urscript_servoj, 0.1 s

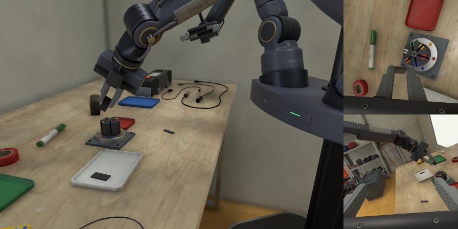R joints 77 14 15 121 56 90 46, 325 -310 282, 57 82 -7, 77 -56 -30, 110. L joints -31 68 -33 62 51 40 48, 673 -57 130, 34 -47 -82, -80 31 -51, 19. Torso joints 539. Camera 712 614 319, -28 -90 -33, -95 30 1
servoj([1.3361, 0.2493, 0.2626, 2.1162, 0.9790, 1.5626, 0.8106]) # right
rq_move(0) # right
servoj([-0.5463, 1.1823, -0.5684, 1.0802, 0.8840, 0.7066, 0.8322]) # left
rq_move(211) # left
set_torso([0.539])

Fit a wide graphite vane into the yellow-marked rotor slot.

servoj([1.3360, 0.2505, 0.2623, 2.1164, 0.9785, 1.5616, 0.8096]) # right
servoj([-0.5532, 1.1835, -0.5732, 1.0876, 0.9224, 0.7172, 0.9631]) # left
rq_move(225) # left
